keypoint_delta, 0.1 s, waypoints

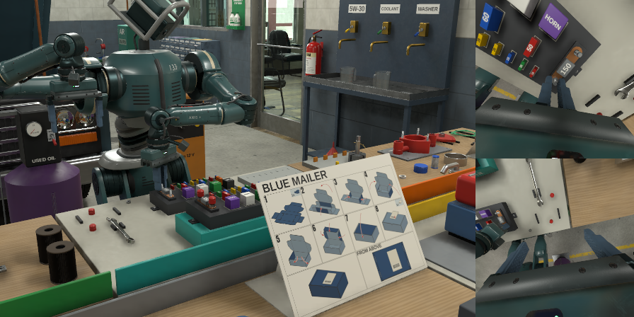R -431 306 1320, 0 100 -1, -84 0 -54, 110. L -235 522 1441, 0 100 0, -56 0 -83, 13. Base. Camera 1431, 0 29 96, 100 0 0

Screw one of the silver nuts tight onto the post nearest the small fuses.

R501500500 L500500500497500509504500491 B500500500
